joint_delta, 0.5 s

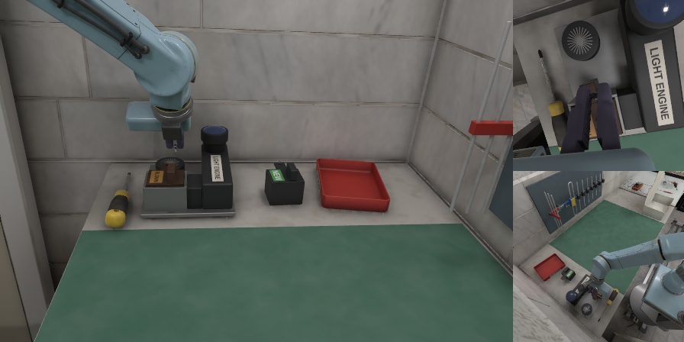R joints -54 31 -22 100 40 50 79, 461 411 112, 3 50 -87, 100 -5 1, 8. Torso joints 458. Base. Camera 503 -332 433, 13 88 -45, 99 -12 5

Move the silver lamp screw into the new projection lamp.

R501610402320484527731498
